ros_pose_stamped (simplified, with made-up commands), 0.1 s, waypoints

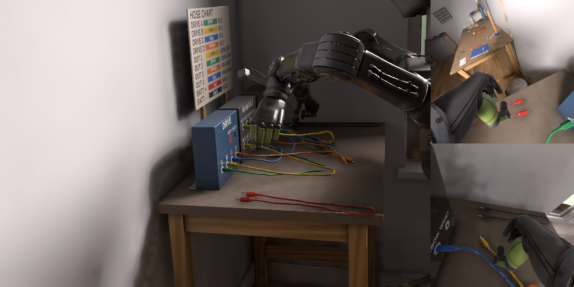R 473 -416 49, 26 -12 -96, -41 -91 0, 14, tips 17 27 106, 17 67 108, 7 44 74, -10 40 66, -21 40 59. L 469 284 138, 24 0 -97, 1 -100 0, 9, tips 18 -30 106, 18 -65 108, 7 -43 74, -10 -40 66, -22 -39 59. Base. Camera 136 1535 504, 32 -91 -26, -95 -31 -7
right_pose: {position: {x: 0.4725, y: -0.4164, z: 0.0493}, orientation: {x: 0.968, y: -0.205, z: 0.141, w: 0.033}}
right_gripper: {position: 0.0135}
right_thumb: {thumb_x: 0.0173, thumb_y: 0.0270, thumb_z: 0.1061}
right_index: {index_x: 0.0172, index_y: 0.0674, index_z: 0.1077}
right_middle: {middle_x: 0.0065, middle_y: 0.0437, middle_z: 0.0739}
right_ring: {ring_x: -0.0097, ring_y: 0.0403, ring_z: 0.0661}
right_little: {little_x: -0.0214, little_y: 0.0395, little_z: 0.0592}
left_pose: {position: {x: 0.4686, y: 0.2839, z: 0.1375}, orientation: {x: 0.993, y: 0.003, z: 0.120, w: 0.001}}
left_gripper: {position: 0.0093}
left_thumb: {thumb_x: 0.0176, thumb_y: -0.0297, thumb_z: 0.1063}
left_index: {index_x: 0.0175, index_y: -0.0645, index_z: 0.1079}
left_middle: {middle_x: 0.0067, middle_y: -0.0434, middle_z: 0.0737}
left_ring: {ring_x: -0.0100, ring_y: -0.0405, ring_z: 0.0656}
left_little: {little_x: -0.0216, little_y: -0.0388, little_z: 0.0593}
base: {forward: 0.0000, left: 0.0000, turn_left: 0.000}

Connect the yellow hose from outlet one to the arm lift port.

right_pose: {position: {x: 0.4777, y: -0.4192, z: 0.0451}, orientation: {x: 0.968, y: -0.205, z: 0.141, w: 0.033}}
right_gripper: {position: 0.0132}
right_thumb: {thumb_x: 0.0173, thumb_y: 0.0269, thumb_z: 0.1061}
right_index: {index_x: 0.0169, index_y: 0.0674, index_z: 0.1076}
right_middle: {middle_x: 0.0057, middle_y: 0.0435, middle_z: 0.0731}
right_ring: {ring_x: -0.0097, ring_y: 0.0404, ring_z: 0.0663}
right_little: {little_x: -0.0212, little_y: 0.0395, little_z: 0.0589}
left_pose: {position: {x: 0.4685, y: 0.2846, z: 0.1374}, orientation: {x: 0.993, y: 0.004, z: 0.118, w: 0.003}}
left_gripper: {position: 0.0096}
left_thumb: {thumb_x: 0.0171, thumb_y: -0.0301, thumb_z: 0.1064}
left_index: {index_x: 0.0184, index_y: -0.0648, index_z: 0.1079}
left_middle: {middle_x: 0.0066, middle_y: -0.0434, middle_z: 0.0738}
left_ring: {ring_x: -0.0100, ring_y: -0.0405, ring_z: 0.0658}
left_little: {little_x: -0.0214, little_y: -0.0388, little_z: 0.0593}
base: {forward: 0.0004, left: -0.0003, turn_left: 0.000}
